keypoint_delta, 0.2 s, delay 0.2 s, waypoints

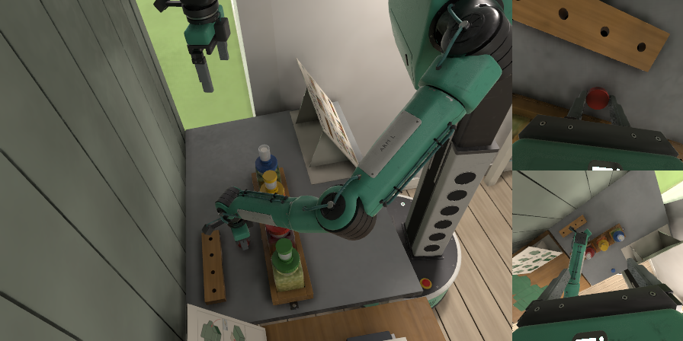R -147 449 691, 0 100 0, 23 0 97, 110. L -178 1029 598, -1 100 0, -31 0 95, 42. Base. Camera 1062, -10 75 65, 99 13 0

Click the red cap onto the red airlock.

R500500500 L506410499506499491500499510 B499500500
